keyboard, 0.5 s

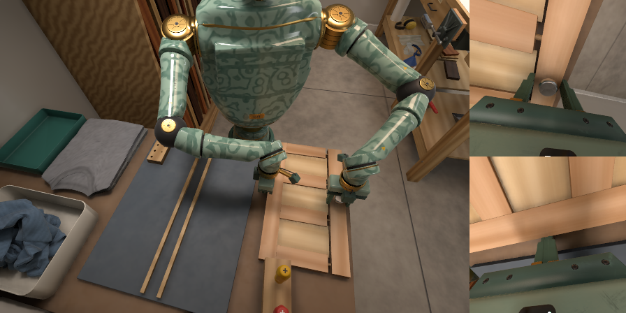R 84 754 412, -1 100 0, -21 0 -98, 0. L 322 743 357, 2 100 -1, 98 -2 -20, 50. Base. Camera 1569, -3 80 60, 100 3 0

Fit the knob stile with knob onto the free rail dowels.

R> d4 s1 L> a10 f1 w2 x10
